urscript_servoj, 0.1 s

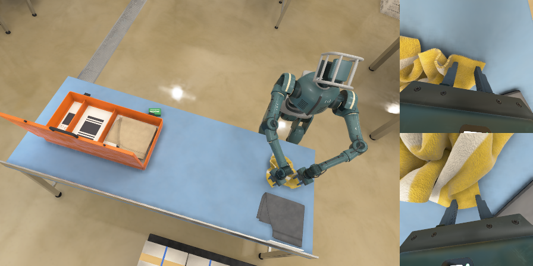R joints 81 10 -104 47 -86 72 -95, 592 -103 19, 0 0 -100, 73 68 0, 42. L joints 84 18 -109 72 91 -62 1, 538 73 19, 6 -9 -99, 81 59 0, 39. Torso joints 398. Base. Camera 1283 -681 1599, -50 0 -87, -24 96 14
servoj([1.4064, 0.1727, -1.8202, 0.8259, -1.5044, 1.2571, -1.6537]) # right
rq_move(158) # right
servoj([1.4695, 0.3193, -1.9053, 1.2651, 1.5880, -1.0809, 0.0160]) # left
rq_move(165) # left
set_torso([0.398])
set_base([0.000, 0.000, 0.0000])

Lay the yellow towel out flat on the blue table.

servoj([1.4000, 0.1758, -1.8220, 0.8268, -1.5069, 1.2507, -1.6548]) # right
servoj([1.4618, 0.3163, -1.9060, 1.2574, 1.5850, -1.0763, 0.0128]) # left
